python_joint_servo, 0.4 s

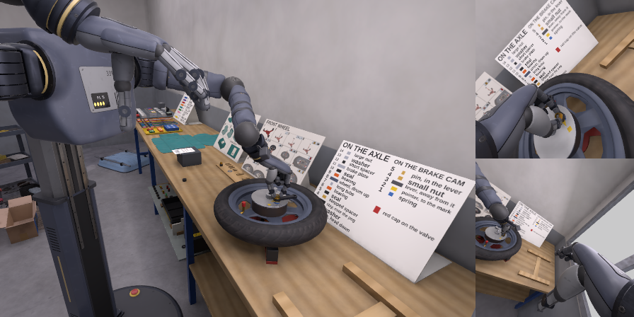R joints 87 79 -62 126 91 -59 15, 470 -241 459, 21 15 -97, 79 55 26, 96, tips 15 -11 124, 21 103 125, 4 105 126, -13 105 122, -28 103 103. L joints 78 31 -103 94 41 -81 108, 590 161 149, 0 0 -100, -84 -55 0, 2, tips 13 -34 124, 17 -57 125, 7 -44 69, -10 -41 62, -22 -41 55. Torso joints 806. Base. Camera 694 -568 523, -29 89 -34, 95 32 2
right.servo_j([1.511, 1.383, -1.090, 2.198, 1.593, -1.036, 0.268])
right.gripper.move(0.096)
right.move_thumb(0.015, -0.011, 0.124)
right.move_index(0.021, 0.103, 0.125)
right.move_middle(0.004, 0.105, 0.126)
right.move_ring(-0.013, 0.105, 0.122)
right.move_little(-0.028, 0.103, 0.103)
left.servo_j([1.366, 0.534, -1.795, 1.633, 0.720, -1.419, 1.886])
left.gripper.move(0.002)
left.move_thumb(0.013, -0.034, 0.124)
left.move_index(0.017, -0.057, 0.125)
left.move_middle(0.007, -0.044, 0.069)
left.move_ring(-0.010, -0.041, 0.062)
left.move_little(-0.022, -0.041, 0.055)
torso.move(0.806)
base.move(0.000, 0.000, 0.000)

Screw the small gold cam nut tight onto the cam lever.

right.servo_j([1.511, 1.382, -1.090, 2.198, 1.593, -1.036, 0.268])
right.move_thumb(0.015, -0.011, 0.123)
right.move_index(0.021, 0.105, 0.125)
right.move_ring(-0.013, 0.106, 0.122)
right.move_little(-0.027, 0.103, 0.103)
left.servo_j([1.365, 0.534, -1.795, 1.632, 0.720, -1.418, 1.885])
left.gripper.move(0.000)
left.move_thumb(0.011, -0.047, 0.121)
left.move_index(0.020, -0.047, 0.122)
left.move_middle(0.007, -0.044, 0.068)
